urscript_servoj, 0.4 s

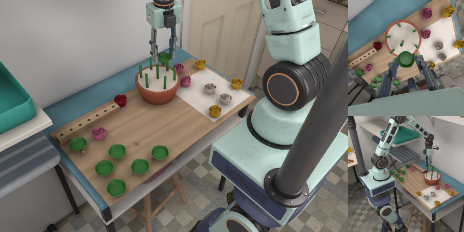R joints 2 28 -3 107 1 45 8, 498 -37 1005, 0 -1 -100, -23 -97 1, 51. Torso joints 428. Base. Camera -146 531 1586, 50 -49 -72, -67 -74 3
servoj([0.0386, 0.4817, -0.0444, 1.8688, 0.0179, 0.7935, 0.1444])
rq_move(160)
set_torso([0.428])
set_base([0.000, 0.000, 0.0000])

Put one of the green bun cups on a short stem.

servoj([0.0300, 0.4797, -0.0432, 1.9097, 0.0178, 0.7544, 0.1540])
rq_move(172)
